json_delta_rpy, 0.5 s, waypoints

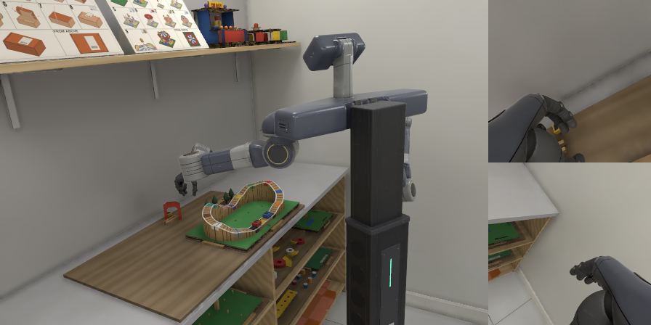R 299 -521 173, 0 0 -100, 83 -56 0, 96, tips 15 -12 123, 21 106 124, 4 106 125, -13 107 122, -28 104 102. L 665 334 121, 7 -10 -99, -83 -56 0, 36, tips 14 -22 124, 24 -72 126, 6 -72 125, -10 -40 66, -22 -39 59. Base. Camera -918 854 725, 85 -44 -28, -47 -88 -8

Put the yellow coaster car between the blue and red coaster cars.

{"right": {"position": {"x": -0.1, "y": 0.2, "z": -0.2}, "rotation": {"roll": 0.0, "pitch": 0.1, "yaw": 0.0}}, "left": {"position": {"x": 44.5, "y": 93.7, "z": -31.2}, "rotation": {"roll": -0.9, "pitch": -0.7, "yaw": 2.2}, "thumb": {"thumb_x": 0.1, "thumb_y": 0.2, "thumb_z": 0.0}, "index": {"index_x": 0.0, "index_y": -0.1, "index_z": 0.0}, "middle": {"middle_x": 0.0, "middle_y": -0.1, "middle_z": 0.0}, "ring": {"ring_x": 0.0, "ring_y": 0.1, "ring_z": 0.0}, "little": {"little_x": 0.1, "little_y": 0.0, "little_z": 0.1}}, "base": {"forward": -0.1, "left": 0.1, "turn_left": 0.0}}
